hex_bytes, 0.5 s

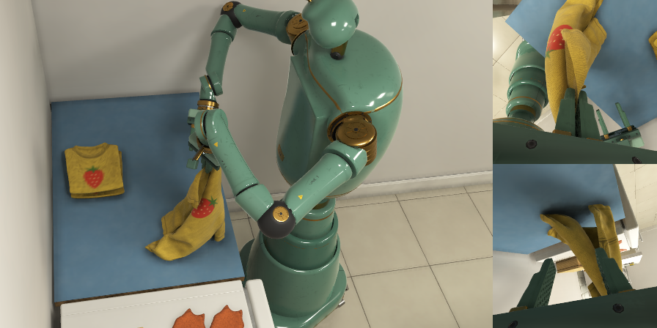R -5 1436 1385, -9 61 -79, 99 -2 -12, 52. L 16 1285 1168, -1 98 20, -74 -14 66, 3. Base. Camera 1620, 7 73 68, 100 -10 0

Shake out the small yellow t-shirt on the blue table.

7A78D5A0E69B61973E8D1800800800800800800FFF800800800
